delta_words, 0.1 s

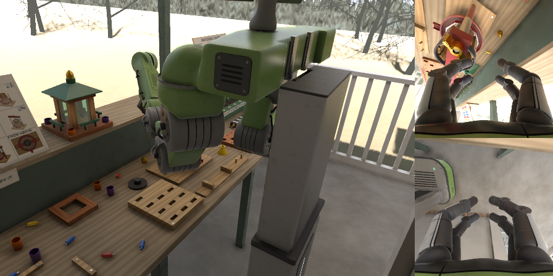R 378 672 1234, 1 100 1, 46 -1 89, 19, tips 19 -18 146, 18 17 146, -18 18 147, -18 -17 147. L -208 473 1196, 5 91 41, -99 1 11, 44, tips 18 32 147, 18 -28 146, -18 -31 147, -18 31 147. Base. Camera 785, 2 44 90, 100 -5 0

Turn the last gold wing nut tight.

R right 1 tipaway 0 open 1t500500500i500500500m500501500r500500500 L right 26 down 1 tipaway 0 open 1t500500500i500498500m500500500r500501500 B500500500
